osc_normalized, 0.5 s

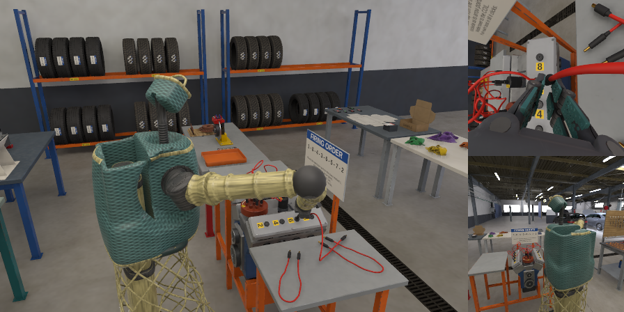R 737 -172 158, 48 55 -69, -37 -59 -72, 15. Base. Camera -283 -1452 1128, 39 84 -37, 90 -43 -1

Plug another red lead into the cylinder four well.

[-0.373, 0.492, -0.044, -0.437, -0.334, 0.339, 1.00, 0.000, 0.000, 0.000]
